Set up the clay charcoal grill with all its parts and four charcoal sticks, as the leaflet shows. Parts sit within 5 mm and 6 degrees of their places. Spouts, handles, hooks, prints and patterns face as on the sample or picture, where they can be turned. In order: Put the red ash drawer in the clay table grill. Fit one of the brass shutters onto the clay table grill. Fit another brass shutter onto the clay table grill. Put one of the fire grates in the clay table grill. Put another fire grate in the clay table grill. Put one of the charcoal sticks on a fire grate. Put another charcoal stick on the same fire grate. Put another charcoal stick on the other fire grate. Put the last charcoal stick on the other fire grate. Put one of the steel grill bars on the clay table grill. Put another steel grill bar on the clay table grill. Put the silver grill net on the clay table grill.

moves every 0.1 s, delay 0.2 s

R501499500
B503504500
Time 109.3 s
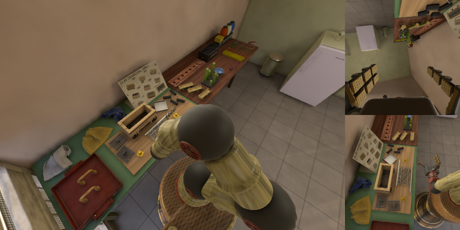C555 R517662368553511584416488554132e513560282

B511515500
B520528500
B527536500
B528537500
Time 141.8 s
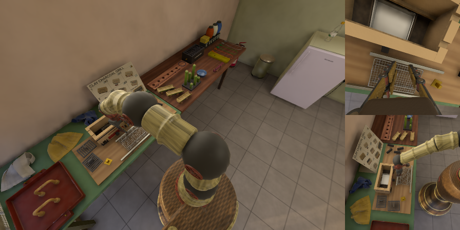C555 R414713375508599512532486594035e474582314

R525496516501483491500
R525496515501483491500
R524496515501483491500e501504505
R524496515500483490500e501504504
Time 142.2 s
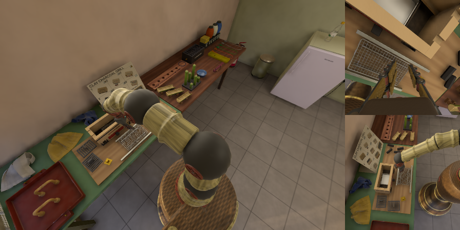C555 R424711382516597517505482598035e476581315

R525496515500483490500e500504505
R525496515500483490500e500502506
R525497515499483489500e500503506
R525496515499483489500
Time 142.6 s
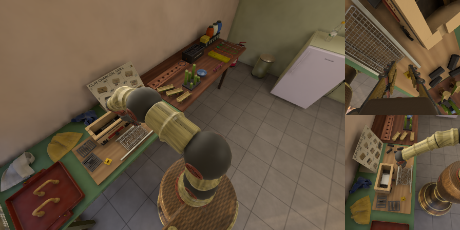C555 R433710388524594522479483596035e478581316

R524496515498484489500
R524495514498484489500
R521496512498486490500
R518497510499489492500
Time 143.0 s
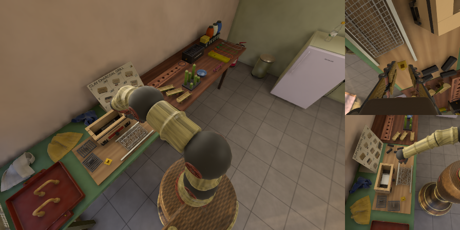C555 R443709394532591527454490588035e479581318

R513497508499492495500
R509497505499495496500
hold
R502499500
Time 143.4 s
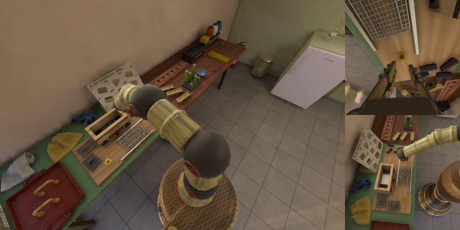C555 R450709398538587531439498579035e480581320

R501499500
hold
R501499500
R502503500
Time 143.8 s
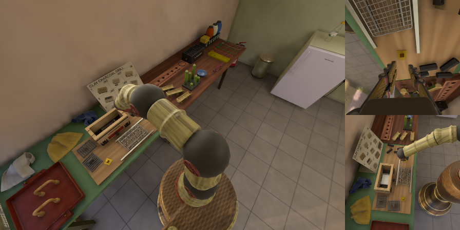C555 R451709399539587531438500578035e479581320

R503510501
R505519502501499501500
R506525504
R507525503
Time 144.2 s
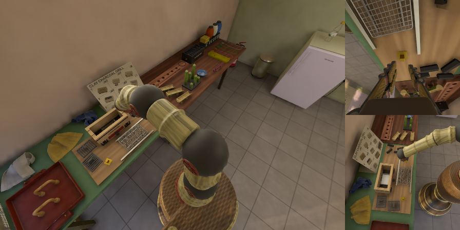C555 R451712400539587531438500578035e479582321

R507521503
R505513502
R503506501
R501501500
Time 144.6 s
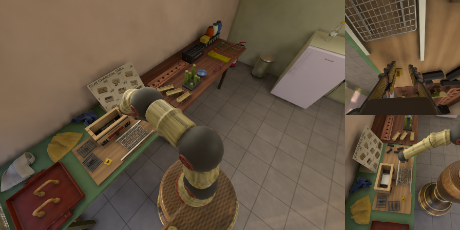C555 R454722401539587532437499578035e478588324

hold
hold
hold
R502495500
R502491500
